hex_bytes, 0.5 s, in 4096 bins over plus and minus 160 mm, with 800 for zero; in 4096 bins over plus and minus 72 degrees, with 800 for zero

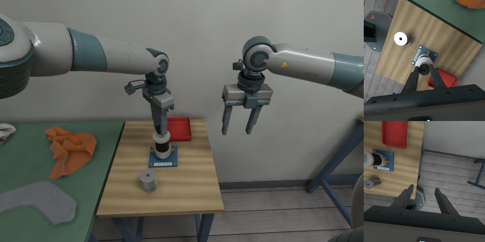R 187 408 441, -1 100 0, 100 1 4, 72. L -83 453 500, 0 100 0, -61 0 79, 36. Base. Head -22 39. Camera 623, 0 64 77, 100 0 0

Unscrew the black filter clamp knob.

8008008008008008006F68028067FB7FC7FFC8595D800800800800800
